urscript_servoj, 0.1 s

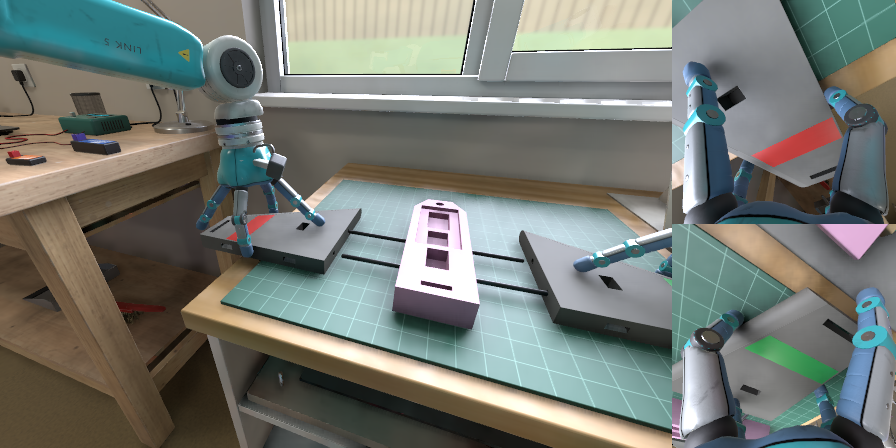R joints 93 78 -119 114 -83 45 76, 397 -350 20, 1 13 -99, -86 51 6, 110, tips 0 -62 123, 89 0 114, 0 61 123, -90 0 114. L joints 81 32 -82 64 -84 75 -137, 549 127 22, -6 -10 -99, -100 7 5, 109, tips 0 62 123, 91 0 113, 0 -61 123, -96 0 109. Torso joints 410. Base. Head 2 28. Camera 169 2 231, 89 2 -46, 3 -100 0
servoj([1.6261, 1.3692, -2.0732, 1.9871, -1.4480, 0.7815, 1.3242]) # right
rq_move(33) # right
set_thumb([0.000, -0.062, 0.123]) # right
set_index([0.089, 0.000, 0.114]) # right
set_middle([0.000, 0.061, 0.123]) # right
set_ring([-0.090, 0.000, 0.114]) # right
servoj([1.4066, 0.5503, -1.4343, 1.1234, -1.4732, 1.3005, -2.3850]) # left
rq_move(34) # left
set_thumb([0.000, 0.062, 0.123]) # left
set_index([0.091, 0.000, 0.113]) # left
set_middle([0.000, -0.061, 0.123]) # left
set_ring([-0.096, 0.000, 0.109]) # left
set_torso([0.410])
set_base([0.000, 0.000, 0.0000])
set_head([0.0269, 0.4814])

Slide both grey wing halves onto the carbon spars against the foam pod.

servoj([1.6516, 1.3577, -2.1039, 1.9972, -1.4551, 0.7608, 1.3363]) # right
rq_move(32) # right
set_index([0.093, 0.000, 0.111]) # right
set_middle([0.000, 0.062, 0.123]) # right
set_ring([-0.093, 0.000, 0.110]) # right
servoj([1.4080, 0.5490, -1.4358, 1.1380, -1.4756, 1.2977, -2.3676]) # left
rq_move(33) # left
set_index([0.093, 0.000, 0.111]) # left
set_base([0.000, 0.000, 0.0003])
